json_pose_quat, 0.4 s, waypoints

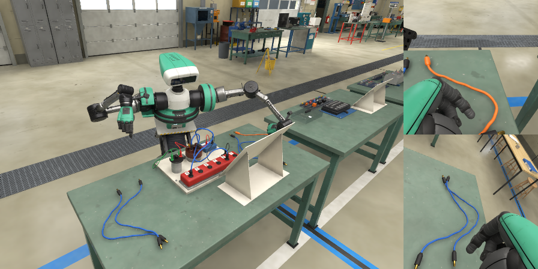R 466 -324 284, 1 1 -100, 99 -14 1, 16, tips 15 25 124, 16 68 125, 6 44 74, -10 40 66, -21 39 60. L 302 648 82, -33 51 -79, 82 57 3, 15, tips 15 -26 124, 15 -68 125, 6 -43 74, -10 -41 66, -21 -39 60. Base. Camera 1649 -332 917, -83 27 -48, 29 96 4
{"right": {"position": [0.466, -0.324, 0.284], "rotation": [0.000, 0.754, 0.656, 0.007], "gripper": 0.016, "thumb": [0.015, 0.025, 0.124], "index": [0.016, 0.068, 0.125], "middle": [0.006, 0.044, 0.074], "ring": [-0.010, 0.040, 0.066], "little": [-0.021, 0.039, 0.060]}, "left": {"position": [0.302, 0.648, 0.082], "rotation": [0.278, -0.433, -0.842, -0.161], "gripper": 0.015, "thumb": [0.015, -0.026, 0.124], "index": [0.015, -0.068, 0.125], "middle": [0.006, -0.043, 0.074], "ring": [-0.010, -0.041, 0.066], "little": [-0.021, -0.039, 0.060]}, "base": [0.000, 0.000, 0.000]}

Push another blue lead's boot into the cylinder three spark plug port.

{"right": {"gripper": 0.015, "thumb": [0.015, 0.026, 0.124], "index": [0.015, 0.068, 0.125]}, "left": {"position": [0.294, 0.658, 0.044], "rotation": [0.297, -0.443, -0.831, -0.159], "ring": [-0.010, -0.041, 0.065], "little": [-0.022, -0.039, 0.059]}}
